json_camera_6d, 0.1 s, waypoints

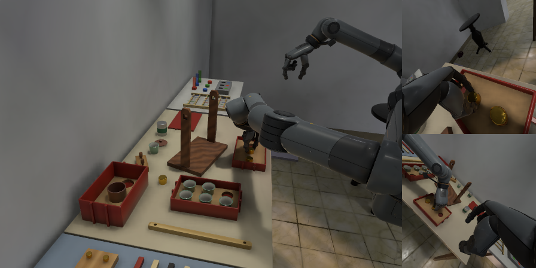R 385 -244 1220, -3 88 47, -100 -4 0, 28, tips 17 15 123, 26 76 125, 6 43 74, -13 40 67. L 203 54 1206, -5 89 46, -67 32 -67, 13, tips 17 -26 123, 25 -65 125, 6 -44 67, -13 -41 60. Base. Camera 636, 4 -89 -46
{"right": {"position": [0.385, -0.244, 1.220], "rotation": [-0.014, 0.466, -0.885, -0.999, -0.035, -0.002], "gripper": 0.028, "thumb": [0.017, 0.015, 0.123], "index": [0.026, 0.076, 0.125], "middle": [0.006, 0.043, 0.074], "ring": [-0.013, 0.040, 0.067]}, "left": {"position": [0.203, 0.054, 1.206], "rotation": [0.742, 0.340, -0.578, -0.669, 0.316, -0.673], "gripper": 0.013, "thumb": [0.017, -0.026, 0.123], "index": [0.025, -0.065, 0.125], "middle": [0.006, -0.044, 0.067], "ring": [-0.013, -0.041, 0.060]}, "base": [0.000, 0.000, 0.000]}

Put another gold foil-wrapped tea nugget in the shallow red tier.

{"right": {"position": [0.385, -0.244, 1.219], "rotation": [-0.014, 0.466, -0.885, -0.999, -0.035, -0.002], "gripper": 0.029, "thumb": [0.016, 0.015, 0.123], "index": [0.026, 0.076, 0.125], "middle": [0.006, 0.043, 0.074], "ring": [-0.013, 0.041, 0.065]}, "left": {"position": [0.203, 0.059, 1.209], "rotation": [0.741, 0.342, -0.578, -0.670, 0.316, -0.672], "gripper": 0.000, "thumb": [0.018, -0.030, 0.122], "index": [0.025, -0.061, 0.124], "middle": [0.006, -0.044, 0.066], "ring": [-0.014, -0.041, 0.060]}, "base": [0.000, 0.000, 0.000]}
